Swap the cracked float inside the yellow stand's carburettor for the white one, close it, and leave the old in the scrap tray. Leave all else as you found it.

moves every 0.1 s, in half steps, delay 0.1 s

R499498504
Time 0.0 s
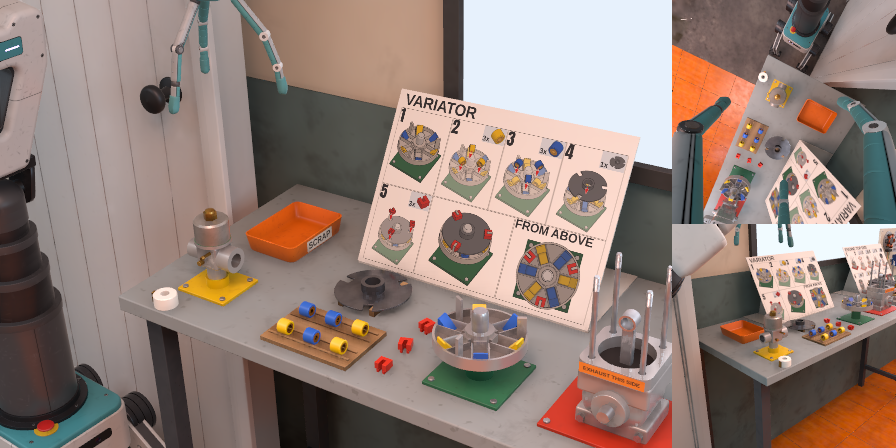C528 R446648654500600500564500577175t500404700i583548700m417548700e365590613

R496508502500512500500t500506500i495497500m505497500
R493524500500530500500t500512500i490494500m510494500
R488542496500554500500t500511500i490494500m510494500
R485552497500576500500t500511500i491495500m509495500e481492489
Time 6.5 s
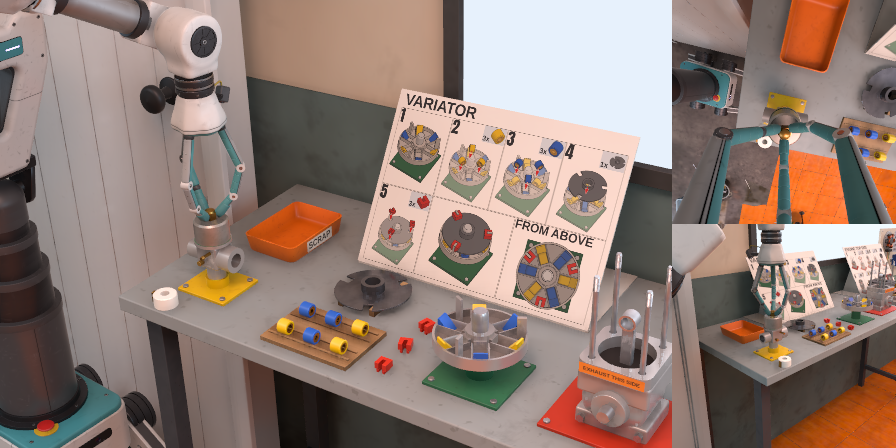C528 R437699650500600500575500434014t500488699i512507699m488507699e363589611

R500496503500360500500
R499498504500360500500e502550460
R499498504500360500500
R499498504500360500500e504546468
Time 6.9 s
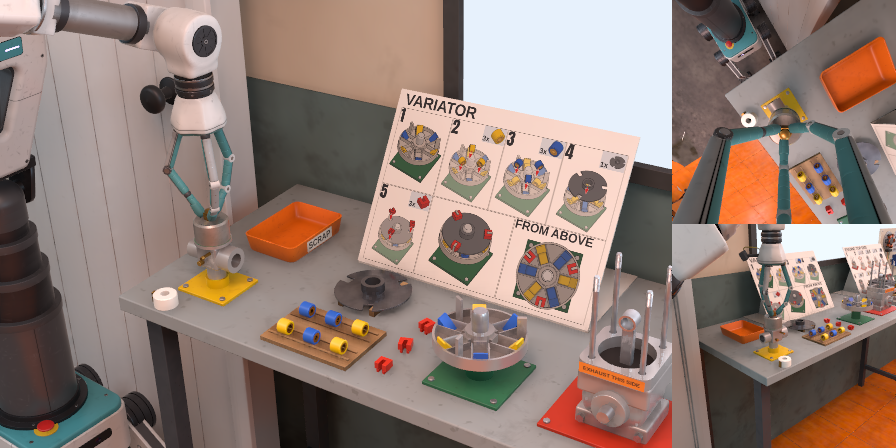C528 R437699650500600500600500506014t500488699i512507699m488507699e363597604

R499496504500358500500t500513495i483488492m518491492
R499496504500358500500t500515494i481487491m521490491e503544472
R499498504500358500500t500517494i479486490m524489490
R499496504500360500500e502538480
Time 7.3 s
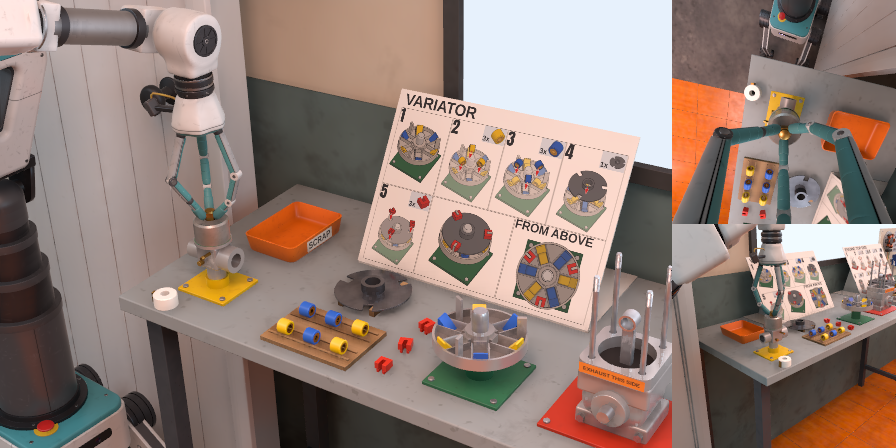C528 R437699650500600500573500568014t500488698i512507699m488506699e363603600

R498496506500360500500
R498496506500360500500
R498498506500358500500e503540482
R498496506500358500500
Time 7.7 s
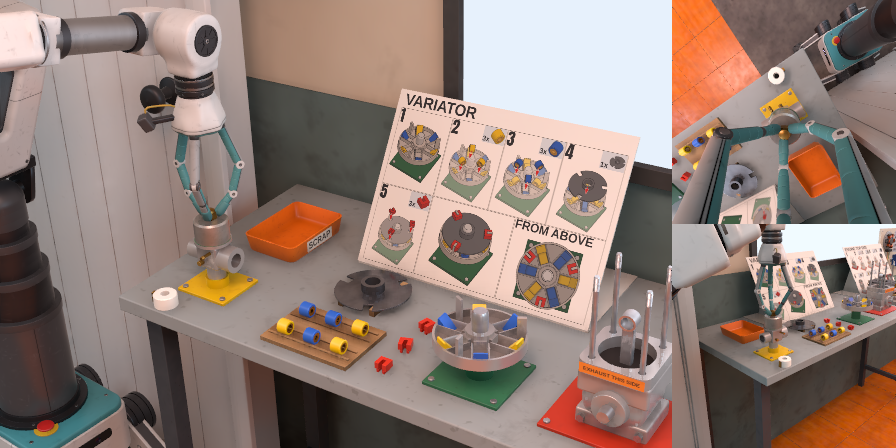C528 R437699650500600500494500600013t500488699i512507699m488506699e364611596

R498496506500358500500e504532488
R498496506500358500500
R496496505500360500500e503532490
R496498505500360500500
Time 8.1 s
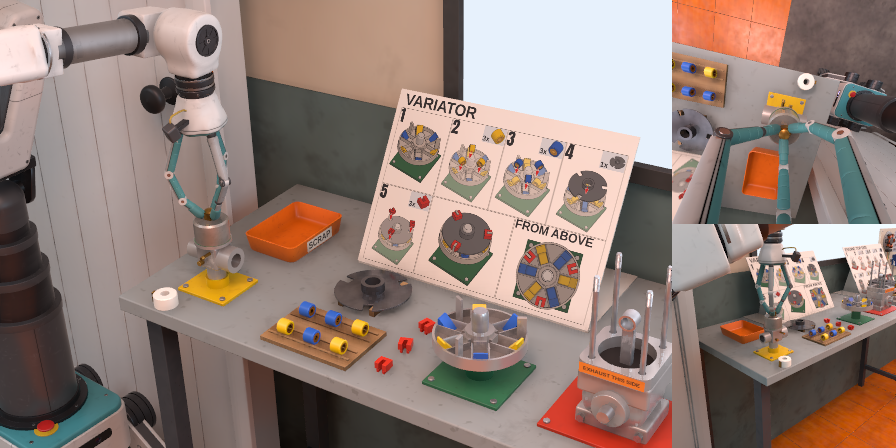C528 R437699650500600500432500573013t500488699i512507699m488506699e364615595

R496498505500360500500e505528494
R496496505500358500500
R496496505498358499500
R496498505498382499500e504524495
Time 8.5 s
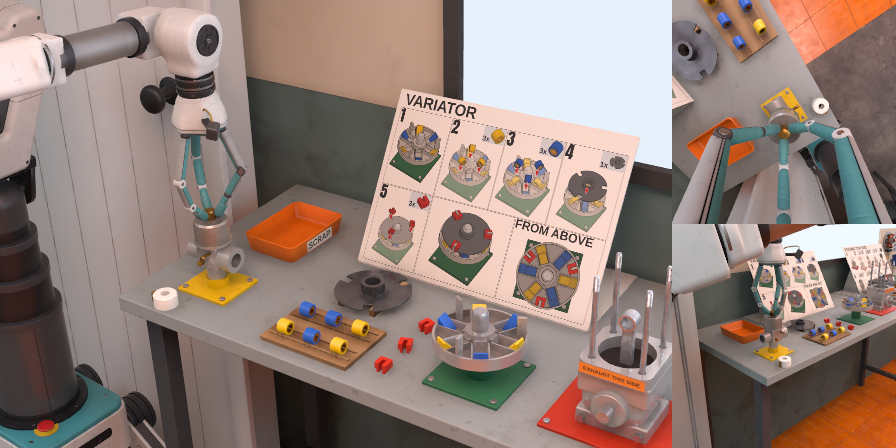C528 R437699650500600500400500494013t500488699i512506699m489506699e365621593

R496498505500424500500
hold
Rt500517494i479487490m522490490
hold
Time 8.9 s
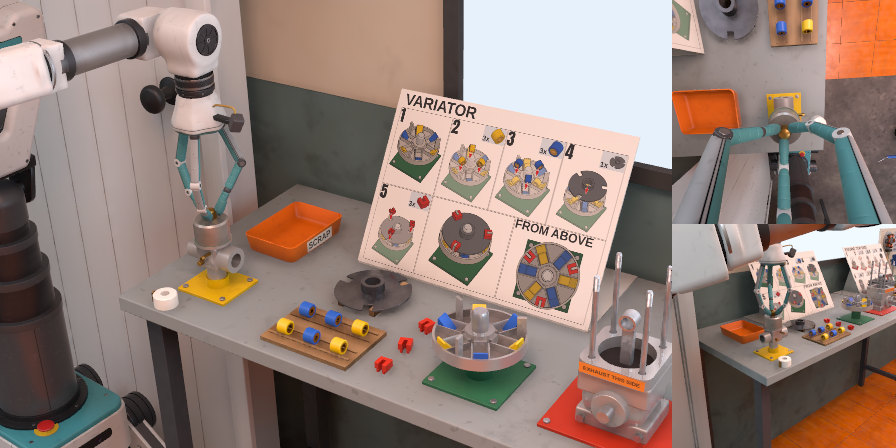C528 R437699650500600500407500462013t500488699i512506699m489506699e365622592

hold
Rt500513495i484490493m516492493
Rt500504499i494497498m505497498
R498498503499504502500t500499500i500501500m499500500
R498498503499510502500t500499500i501501500m499501500
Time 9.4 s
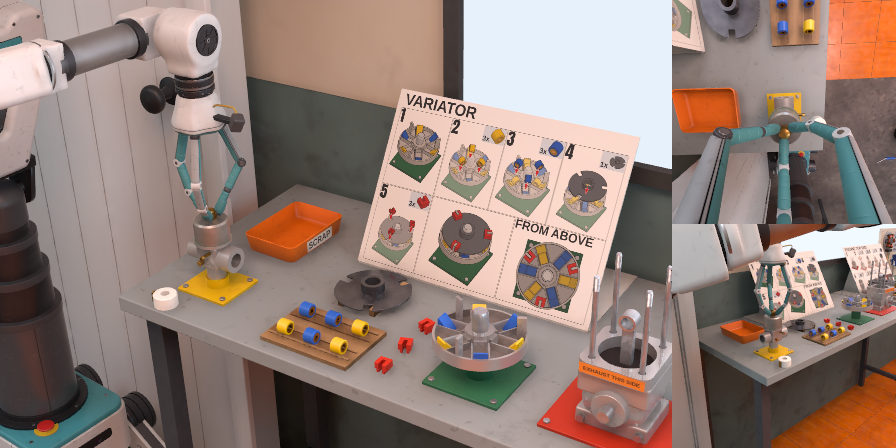C528 R437699650500600500407500462015t500486699i513506699m488507699e365622592

R500498503500528500500t500499500i501501500m499501500
R500498503500550500500t500499500i501501500m498501500
R500498503500582500500t500497500i503502500m497502500e498484503
R500498503500608500500
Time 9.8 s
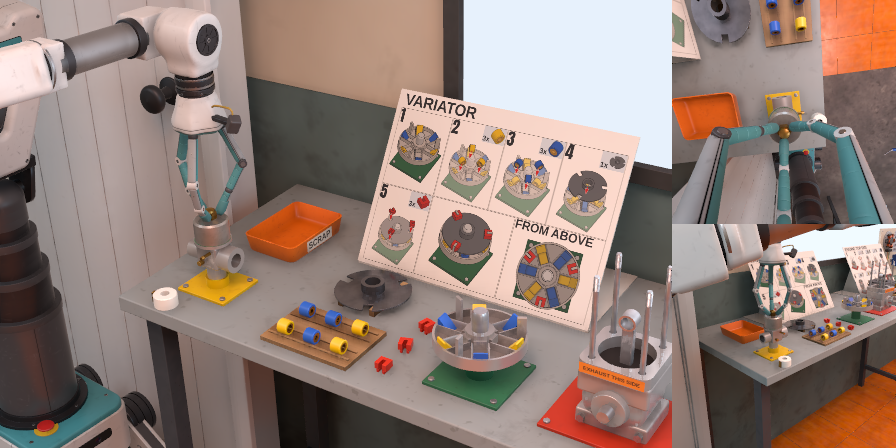C528 R437699650500600500402500479020t500484699i515508699m486508699e365621593

R500496503498628499500i501501500m498501500
R499498504499636502500t500498500i500501500m498501500e500472507
R499498504499638502500
R500498503500638500500e499468512
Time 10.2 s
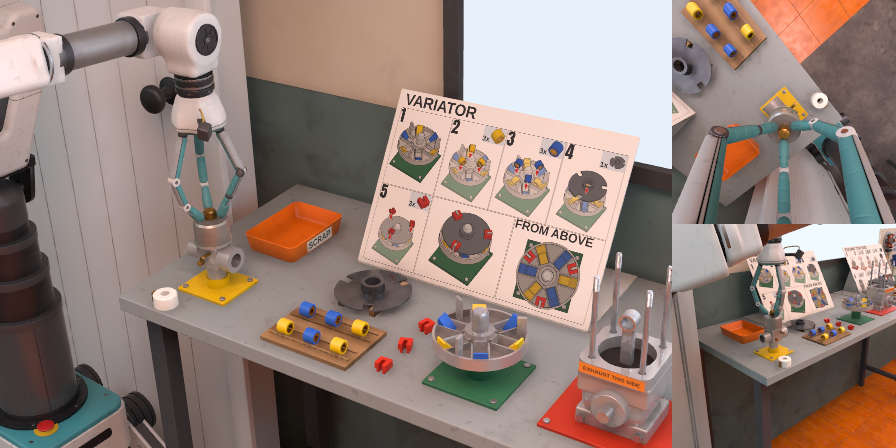C528 R437699650500600500411500546026t500481699i517509699m483510699e365617594

R500498503500640500500
R499498502500640500500e495466511
R499498502500640500500
R500498503500640500500
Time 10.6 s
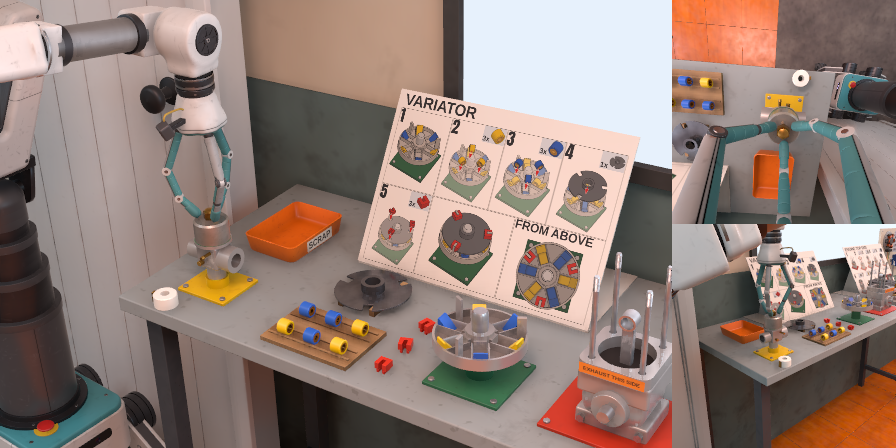C528 R437699650500600500469500595027t500480699i517510699m483510699e364611596

R500498503500640500500e495466514
R500498503500638500500
R500498503499638502500e499462522
R499498504499638502500
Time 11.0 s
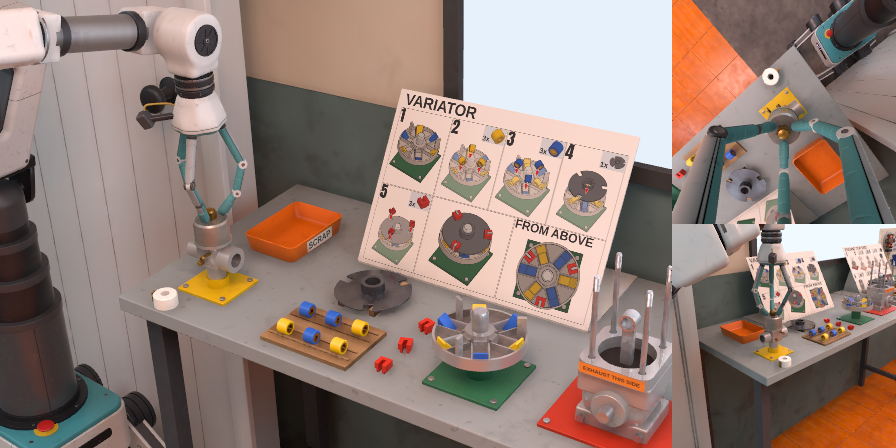C528 R437699650500600500544500590027t500480699i517510699m483510699e364606599

R500498503500640500500e496460522
R499498502500640500500
R499496502500640500500e494454528
R498498503500640500500
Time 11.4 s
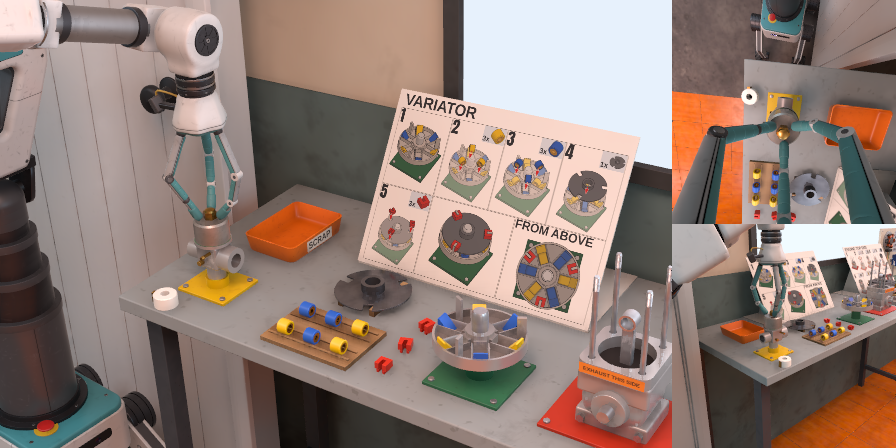C528 R437699650500600500594500533027t500480699i517510699m483510699e363599603

R500498503500640500500
R500498503500640500500e497456535
R500496503500638500500
R500498503500638500500e499452546
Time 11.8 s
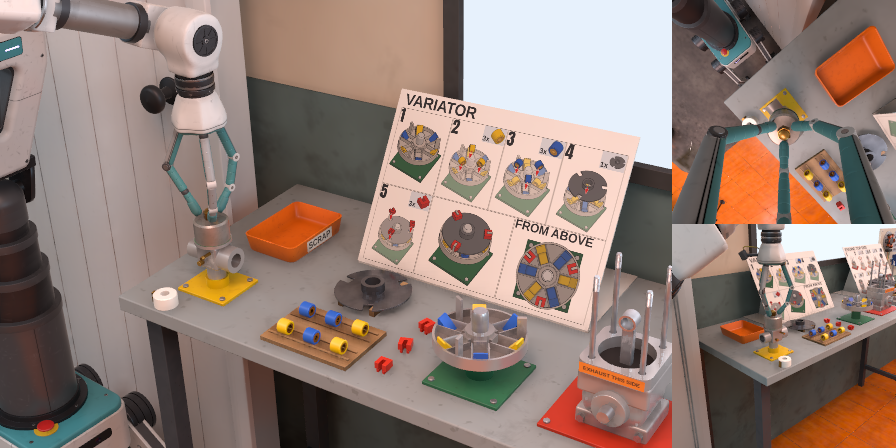C528 R437699650500600500590500457027t500480699i517510699m483510699e363591609

R499498502500638500500
R499498502500640500500
R499496502500640500500e501452560
R500498503499632502500
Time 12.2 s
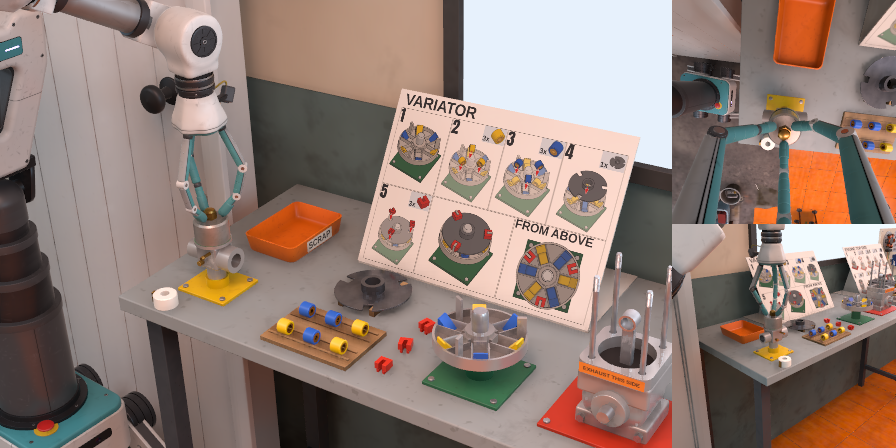C528 R437699650500600501535500406027t500480699i517510699m483510699e363584617

R500496503497596500500
R500498503498554499500
hold
hold
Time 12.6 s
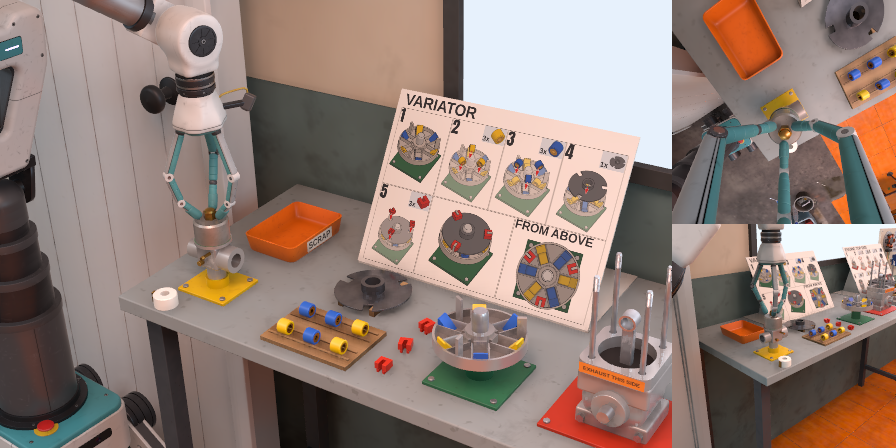C528 R437699650500600500485500401027t500480699i517510699m483510699e363579623

R500498503500502500500
R500498503
hold
hold
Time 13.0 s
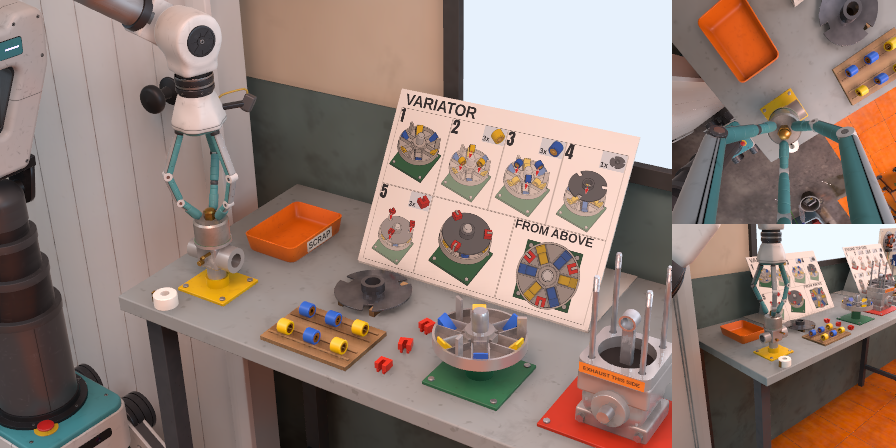C528 R437699650500600500483500401027t500480699i517510699m483510699e363579623

R498498503500492500500t500505500i496498500m503498500
R499498504500488500500
R500498503500484500500t500505500i496498500
R500498503500484500500i497499500m503498501
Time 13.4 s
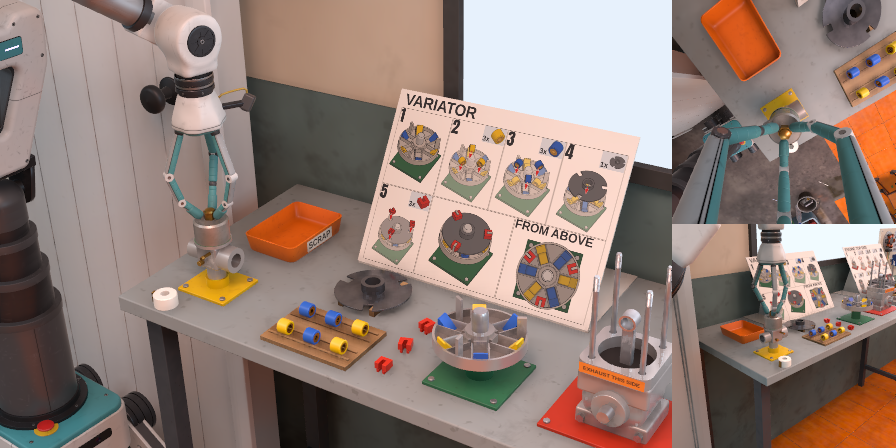C528 R437699650500600500488500401019t500485699i514508699m486508699e363580622

R499498502500470500500t500503499i495497498m504498499
R498498503500450500500t500508497i488493496m511494496
R498498503500418500500t500512495i484490493m515492493e501530461
R500498503500392500500
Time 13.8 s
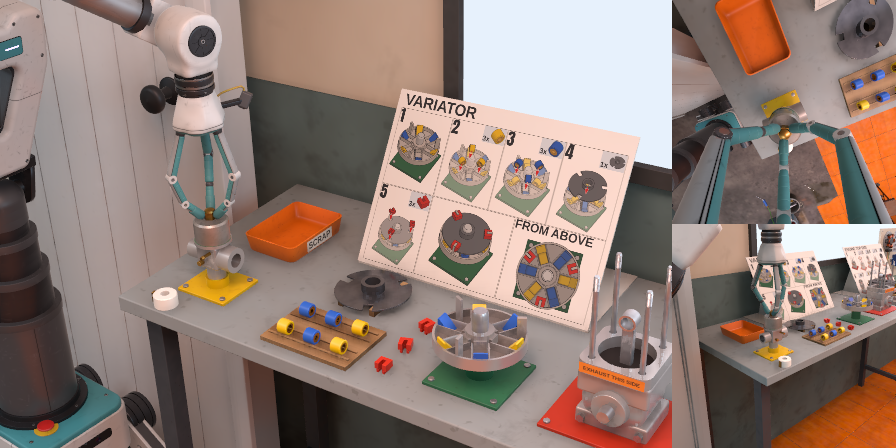C528 R437699650500600500513500401014t500488698i512508699m488507699e363582618

R499498502500374500500
R500498503500366500500i485490493m515492494e503552445
R499498502500364500500t500511496i485489493
R499496504500364500500i484489493m516493494e503550455
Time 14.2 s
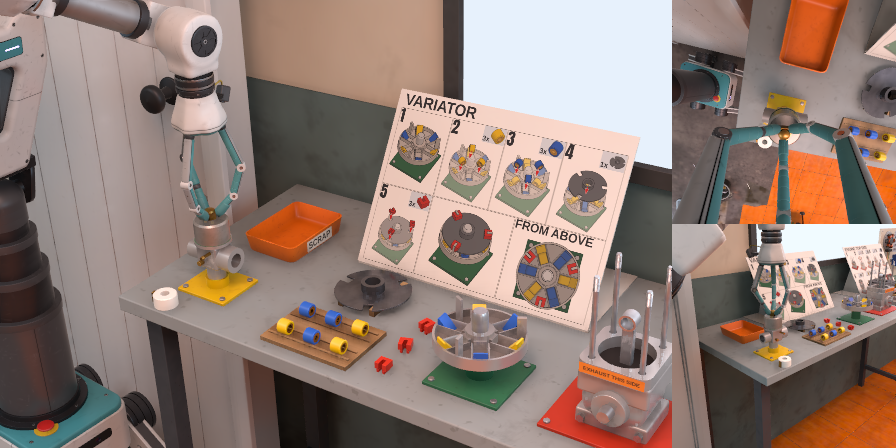C528 R437699650500600500575500434014t500487698i511507698m487506698e363590610

R499496504500364500500t500512496
R500496503500362500500m517492493e503548462
R500496503500362500500t500513495i483488492m519491492
R500496503500362500500t500514495i482487492e504544471
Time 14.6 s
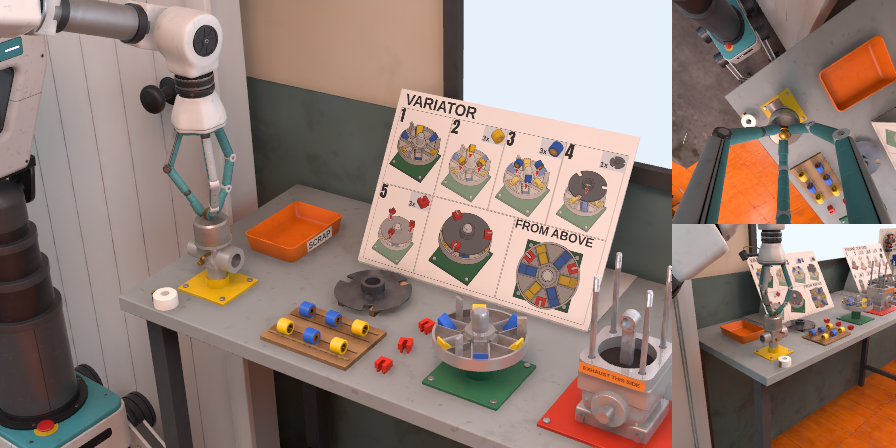C528 R437699650500600500600500504014t500488698i511507698m487506698e363597604

R499498504500362500500m520491492
R499496504500362500500t500516494i480486490m522490491e500540473
R499496504500362500500
R499498504500362500500e505542479
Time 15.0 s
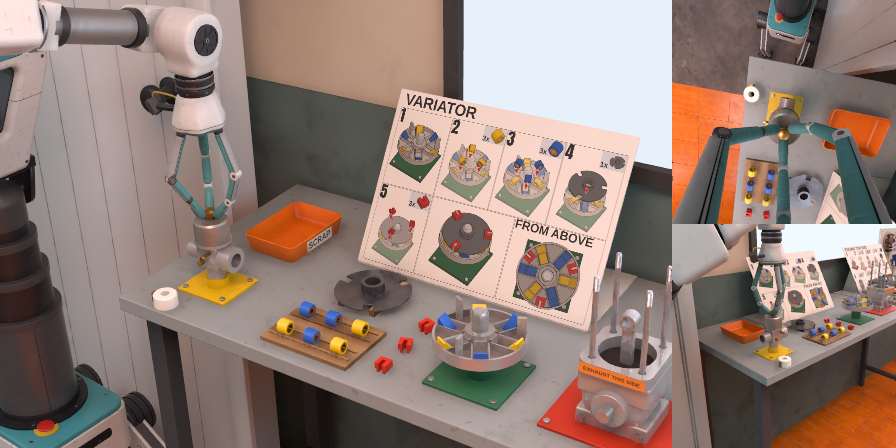C528 R437699650500600500569500572014t500488698i511507698m487506698e364604599

R501498506500362500500i480486491
R499496504500362500500e503538482
R499496504500362500500
R499496504500362500500e500536483
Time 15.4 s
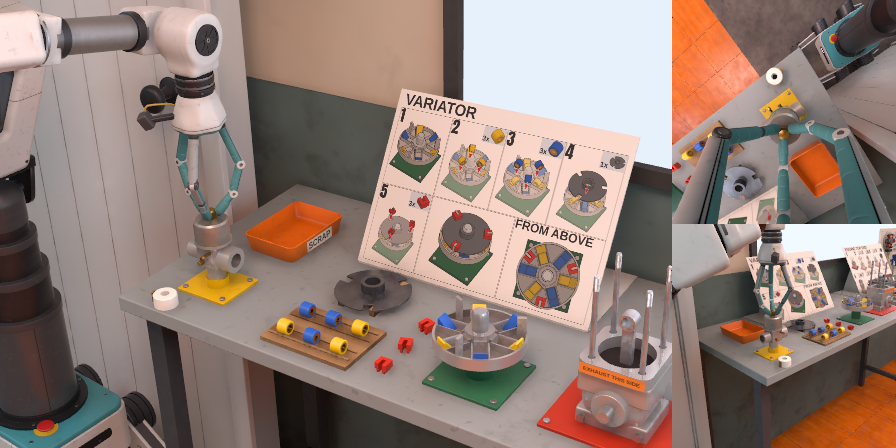C528 R437699650500600500500500600013t500487698i511507698m488506698e364611596

R499498504500362500500
R498498506500362500500e504532488
R498498506500362500500
R498498506500362500500e501530488
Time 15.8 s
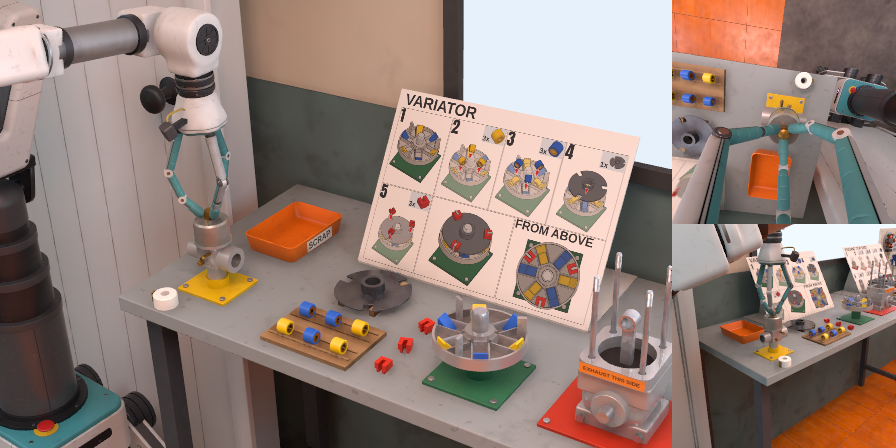C528 R437699650500600500438500578013t500487698i512506698m488506698e365615595

R498496506500362500500
R499496504500362500500e503528492
R499496504500362500500
R498498503500368500500e499522492
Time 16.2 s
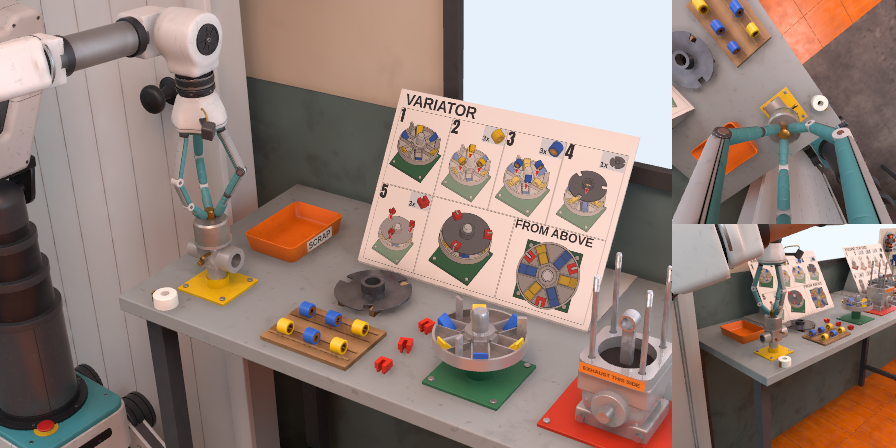C528 R437699650500600500400500503013t500487698i512506699m488506698e365621593

R498498503500404500500
hold
R498498503500478500500
hold
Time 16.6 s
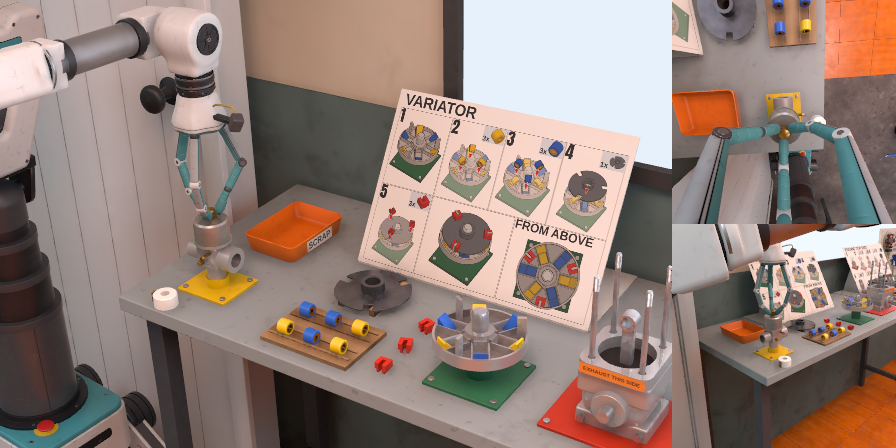C528 R437699650500600500407500463013t500487698i512506699m489506698e366622593

hold
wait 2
Rt500508497i489493495m510495496
R499498504500502500500t500501500i500500501m500500501
R499498504500506500500t500499500i501500500m499500500
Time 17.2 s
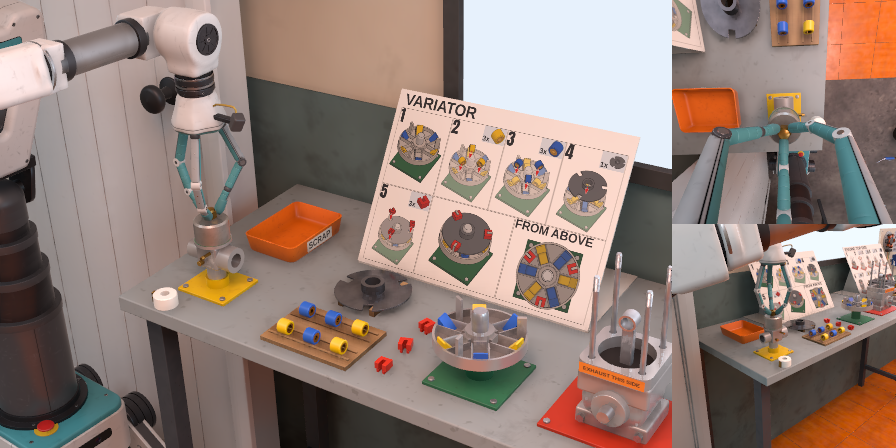C528 R437699650500600500408500462015t500486698i513506699m488506699e365622592

R499498504500510500500t500499500i501501500m499501500
R500498503500528500500t500498499i501501499m498501499
R500498503500550500500t500498500i501501500m498501500
R500498503500582500500t500497500i502502500m497502500
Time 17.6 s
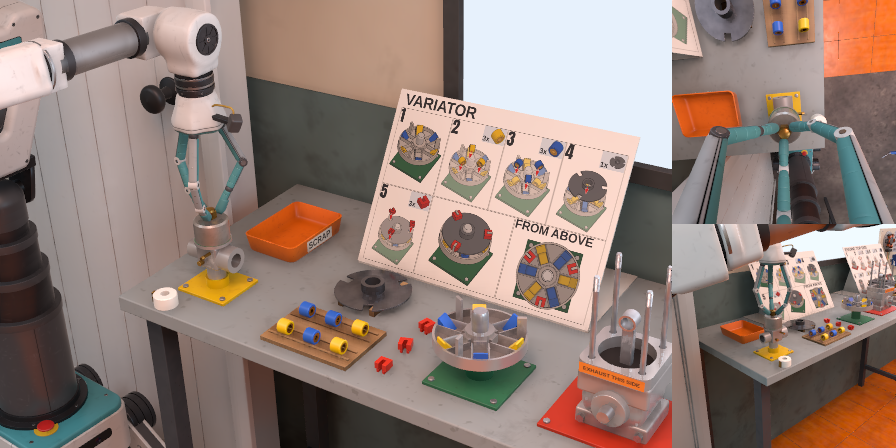C528 R437699650500600500403500474020t500484698i515508699m486508698e365622593

R500498503499608502500i503502500e500478507
R500496503499626502500t500497500m497502500
R500496503499634502500t500497501i502501500m498502501
R498498503500638500500m498501501e497470508
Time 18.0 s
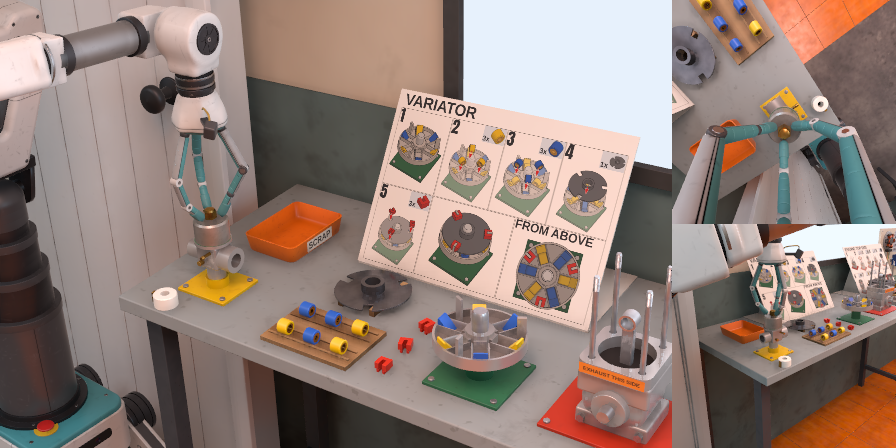C528 R437699650500600500407500537028t500480699i518510699m483510699e365619594

R499498502498640499500i501501501
R499498502498640499500
R499498504500640500500e496472509
R500498503500640500500
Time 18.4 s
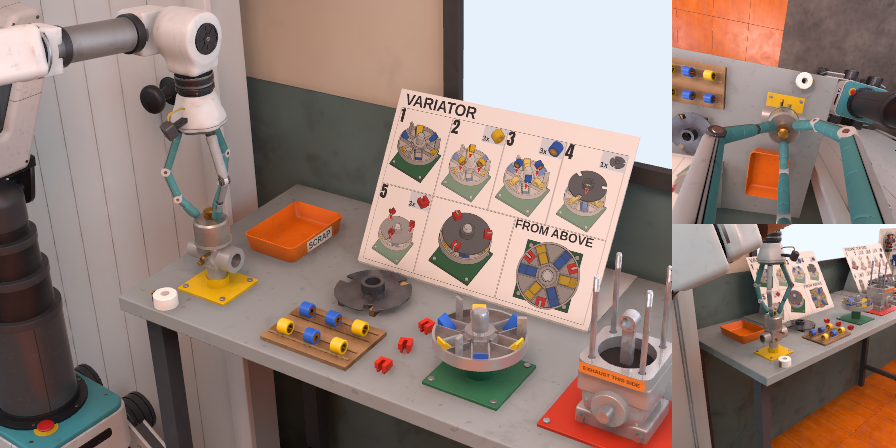C528 R437699650500600500460500592030t500479699i519511700m482510699e365614595

R500498503500640500500e497464515
R500498503500640500500
R500496503500638500500e495462516
R499498502500638500500
